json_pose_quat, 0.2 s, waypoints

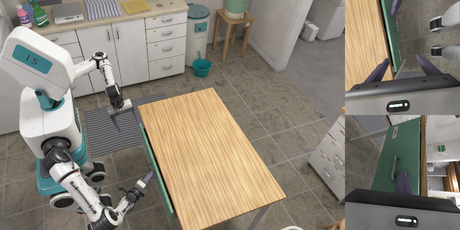R 438 -174 718, 70 65 -31, 41 0 91, 0. L 377 61 904, 18 -14 -97, -98 0 -18, 100. Base. Camera 290 -924 2077, 23 63 -75, 94 -33 1
{"right": {"position": [0.438, -0.174, 0.718], "rotation": [0.158, 0.424, 0.689, 0.566], "gripper": 0.000}, "left": {"position": [0.377, 0.061, 0.904], "rotation": [0.014, -0.698, 0.707, -0.111], "gripper": 0.100}, "base": [0.000, 0.000, 0.000]}

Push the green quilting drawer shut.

{"right": {"position": [0.466, -0.174, 0.718], "rotation": [0.164, 0.427, 0.687, 0.564]}, "left": {"position": [0.378, 0.061, 0.903], "rotation": [0.013, -0.698, 0.707, -0.111]}}
